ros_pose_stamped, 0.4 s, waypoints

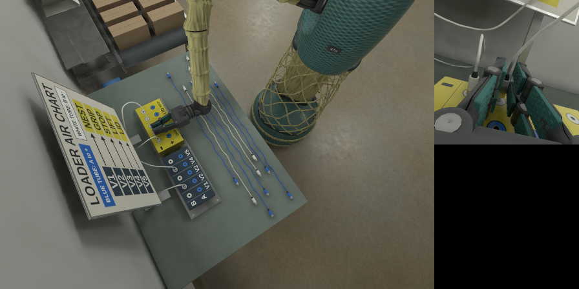R 867 -549 918, 84 -54 0, -54 -84 1, 12. Base. Camera 1116 -165 1809, -32 -12 -94, -45 89 4
pose: {position: {x: 0.8666, y: -0.5486, z: 0.9179}, orientation: {x: 0.679, y: -0.194, z: 0.678, w: 0.203}}
gripper: {position: 0.0122}
base: {forward: 0.0000, left: 0.0000, turn_left: 0.000}

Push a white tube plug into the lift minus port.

pose: {position: {x: 0.8667, y: -0.5486, z: 0.9006}, orientation: {x: 0.680, y: -0.194, z: 0.677, w: 0.202}}
gripper: {position: 0.0000}
